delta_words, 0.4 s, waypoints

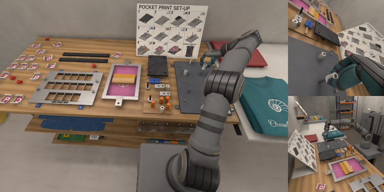R 338 458 538, -1 100 3, -74 -2 68, 10, tips 13 27 104, 18 51 105, 3 49 105. Base. Head 3 54. Camera 542, 0 81 58, 100 0 0

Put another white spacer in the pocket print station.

R left 2 down 5 away 1 close 10t499508498i500498499m500497499 B501500500
